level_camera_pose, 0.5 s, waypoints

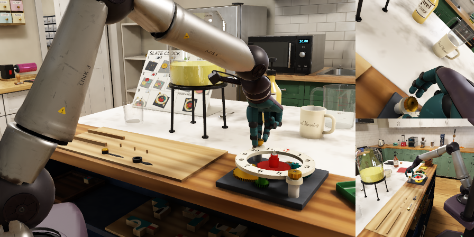R 202 284 862, 0 100 -2, 51 2 86, 37, tips 15 21 124, 24 72 125, 6 73 125, -10 40 66, -21 39 59. Base. Camera 359, -1 25 97, 100 3 0
R550571465500600498551502586037t500500500i500500500m500500500r500500500l500500500 B500500500

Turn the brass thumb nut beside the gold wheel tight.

R551570466500600500437500578037l500501500
